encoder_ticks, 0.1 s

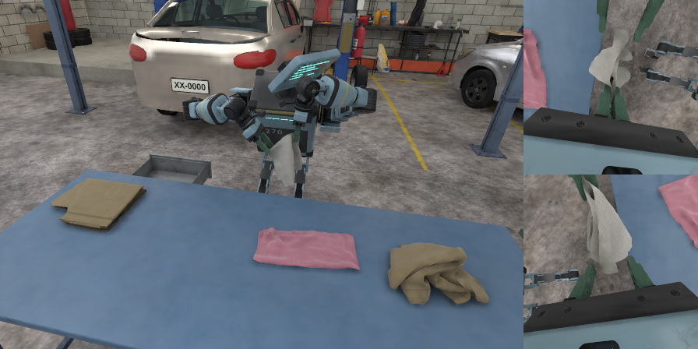R joints 135 30 -81 90 -60 67 -29, 543 -5 1015, -1 67 -74, 100 0 -1, 56. L joints 155 24 -93 78 121 -98 -33, 539 103 1069, 0 -14 -99, -100 0 0, 4. Torso joints 289. Base. Camera 1710 193 1588, -84 -16 -51, -20 98 2
3589,2389,1130,3073,1366,2815,1718,56,3814,2324,987,2937,3420,930,1676,4,289,0,0,2048

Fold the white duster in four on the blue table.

3571,2376,1110,3082,1349,2780,1722,56,3809,2326,985,2941,3419,934,1676,0,293,0,0,2048
